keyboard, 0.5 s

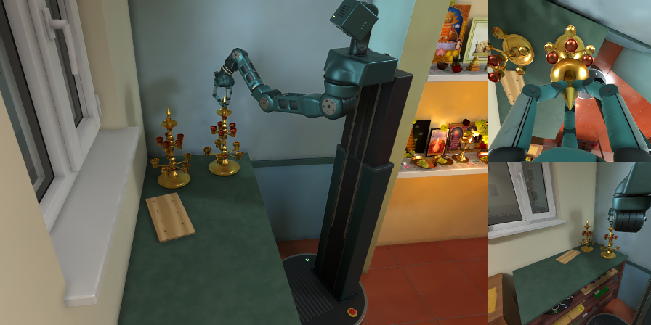R -78 639 1625, 1 100 0, 100 -1 -5, 11, tips 0 -12 152, 13 7 151, -12 7 152. Base. Camera 1019, 2 51 86, 100 -3 0

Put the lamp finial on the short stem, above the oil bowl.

> a1 f1 e20 z21 thumb 0 -22 5 index 19 11 6 middle -21 13 7
